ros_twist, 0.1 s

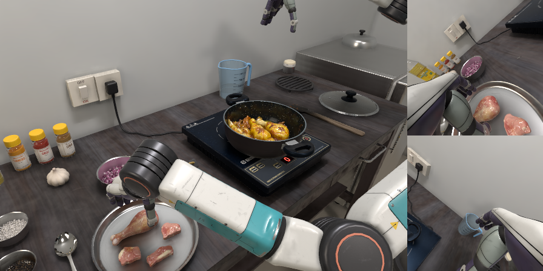R 622 59 347, 0 0 -100, 100 0 0, 93, tips 15 -10 122, 21 103 119, 4 105 123, -13 105 119, -28 101 98. L 469 663 60, 0 0 -100, -100 0 0, 72, tips 15 -4 122, 21 -91 122, 4 -92 123, -12 -92 120, -28 -92 103. Camera 47 830 538, 65 -53 -55, -63 -78 1

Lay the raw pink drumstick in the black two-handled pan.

right_twist: {linear: {x: -0.001, y: 0.001, z: 0.000}, angular: {x: 0.00, y: 0.00, z: 0.00}}
right_gripper: {position: 0.093}
right_thumb: {thumb_x: 0.000, thumb_y: 0.000, thumb_z: 0.000}
right_index: {index_x: 0.000, index_y: 0.000, index_z: 0.000}
right_middle: {middle_x: 0.000, middle_y: 0.000, middle_z: 0.000}
right_ring: {ring_x: 0.000, ring_y: 0.000, ring_z: 0.000}
right_little: {little_x: 0.000, little_y: 0.000, little_z: 0.000}
left_twist: {linear: {x: -0.007, y: -0.001, z: -0.085}, angular: {x: 0.00, y: 0.00, z: 0.00}}
left_gripper: {position: 0.072}
left_thumb: {thumb_x: 0.000, thumb_y: 0.000, thumb_z: 0.000}
left_index: {index_x: 0.000, index_y: 0.000, index_z: 0.000}
left_middle: {middle_x: 0.000, middle_y: 0.000, middle_z: 0.000}
left_ring: {ring_x: 0.000, ring_y: 0.000, ring_z: 0.000}
left_little: {little_x: 0.000, little_y: 0.000, little_z: 0.000}
